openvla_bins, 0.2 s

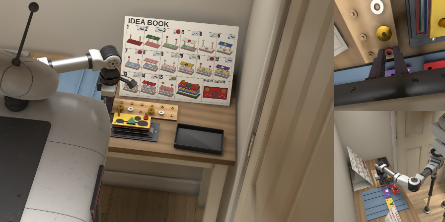R -209 -21 2037, -8 72 69, -9 68 -72, 17. Base. Camera 1434, 7 -72 -69

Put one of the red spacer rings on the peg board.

128 128 128 128 128 128 67 128 128 128
